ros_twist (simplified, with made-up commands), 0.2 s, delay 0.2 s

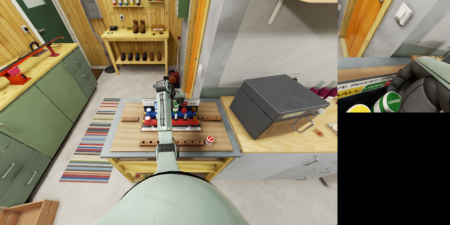R 739 36 1042, 0 0 -100, 74 -67 0, 35, tips 20 28 148, 31 82 150, 8 82 150, -13 51 67. Base. Head 7 49. Camera 108 10 1680, 65 8 -75, 12 -99 0

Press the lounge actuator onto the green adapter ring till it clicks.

twist: {linear: {x: 0.002, y: -0.001, z: -0.003}, angular: {x: 0.00, y: 0.00, z: 0.00}}
gripper: {position: 0.020}
thumb: {thumb_x: 0.000, thumb_y: 0.000, thumb_z: 0.000}
index: {index_x: 0.000, index_y: 0.000, index_z: 0.000}
middle: {middle_x: 0.000, middle_y: 0.000, middle_z: 0.000}
ring: {ring_x: 0.000, ring_y: 0.000, ring_z: 0.000}
cmd_vel: {linear: {x: 0.000, y: 0.000}, angular: {z: 0.00}}
head: {pan: 0.00, tilt: 0.00}
